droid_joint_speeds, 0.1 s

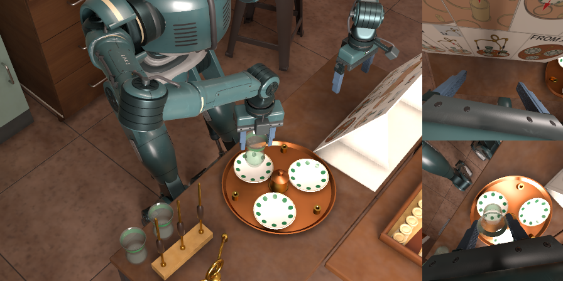R joints 104 21 -111 113 -83 71 -62, 367 -41 116, 0 -1 -100, 50 87 0, 58. L joints 82 71 -84 121 -93 91 49, 378 302 132, -1 1 -100, 0 -100 -1, 110. Torso joints 328. Base. Camera 937 -657 1119, -49 41 -77, 64 76 -1

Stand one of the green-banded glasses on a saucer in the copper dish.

[-0.17, -0.07, -0.12, -0.02, -0.21, -0.13, 0.09, 0.51, 0.00, 0.00, 0.00, 0.00, 0.00, 0.00, 0.00, 0.00, 0.000, 0.000, 0.000, 0.00]
